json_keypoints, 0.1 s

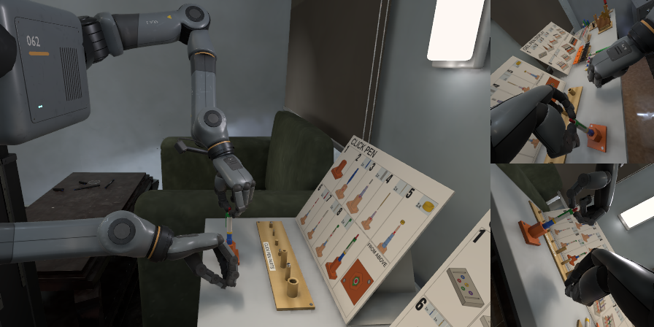R 469 -121 52, 56 -14 -82, 74 52 42, 0, tips 17 41 123, 24 52 124, 6 50 124, -13 51 121. L 476 29 120, -1 -1 -100, -70 71 0, 0, tips 17 -33 108, 25 -56 109, 6 -44 65, -13 -42 58. Base. Camera 503 -678 466, 0 95 -30, 100 1 3
{"right": {"points": [401.7, -104.8, 150.0, 461.2, -126.3, 47.6, 476.0, -115.8, 56.0], "thumb": [16.6, 40.6, 122.9], "index": [23.9, 51.8, 124.5], "middle": [5.6, 50.2, 124.1], "ring": [-12.9, 51.2, 121.2]}, "left": {"points": [476.4, 30.0, 240.2, 468.6, 36.3, 120.2, 482.8, 21.8, 120.3], "thumb": [16.7, -33.4, 107.8], "index": [24.7, -55.9, 109.3], "middle": [5.6, -44.4, 64.9], "ring": [-13.5, -42.1, 58.1]}, "base": [0.0, 0.0, 0.000]}

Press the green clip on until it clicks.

{"right": {"thumb": [16.6, 43.4, 122.6], "index": [23.9, 49.6, 123.8], "middle": [5.6, 50.2, 123.4], "ring": [-13.5, 51.9, 121.2]}, "left": {"points": [476.4, 29.1, 239.6, 468.9, 36.4, 119.7, 482.7, 21.9, 119.6], "thumb": [18.4, -41.8, 104.0], "index": [23.8, -48.7, 104.9], "middle": [5.6, -45.3, 63.1], "ring": [-13.4, -43.0, 56.2]}}
